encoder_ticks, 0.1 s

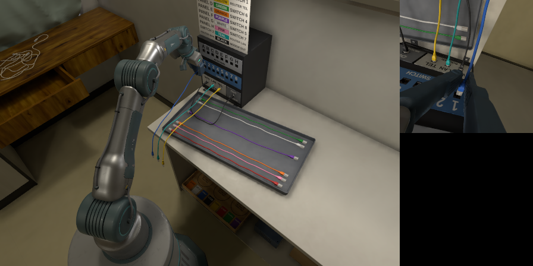R joints -30 53 54 -12 55 32, 745 361 899, 35 1 -94, -4 100 0, 10. Torso joints 73. Base. Camera 61 -424 1681, 40 50 -77, 70 -71 -9
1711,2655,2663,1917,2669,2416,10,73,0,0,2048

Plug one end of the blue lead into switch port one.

1714,2665,2645,1918,2676,2411,0,73,0,0,2048
